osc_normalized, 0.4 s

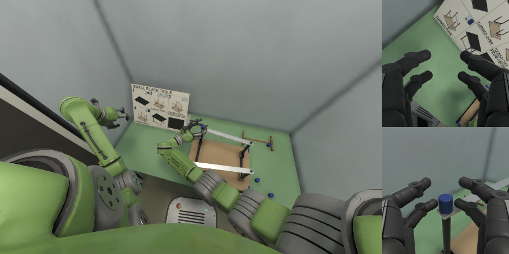R 536 -6 218, 67 -75 1, -75 -67 1, 39, tips 19 -28 147, 18 28 147, -18 22 145, -18 -20 145. L 465 428 301, 50 5 -87, 58 -75 30, 42, tips 19 29 147, 18 -29 147, -18 -28 147, -18 29 147. Base. Camera 104 11 834, 56 7 -83, 12 -99 0

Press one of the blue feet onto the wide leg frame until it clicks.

[0.011, -0.017, 0.073, 0.228, 0.202, 0.000, 0.38, 0.000, 0.000, 0.000, 0.000, 0.000, 0.000, 0.000, 0.022, 0.006, 0.000, -0.025, 0.006, 0.000, 0.000, 0.000, 0.000, 0.000, 0.000, 0.33, 0.000, 0.000, 0.000, 0.000, 0.000, 0.000, 0.000, 0.000, 0.000, 0.000, 0.000, 0.000, 0.000, 0.000, 0.000]
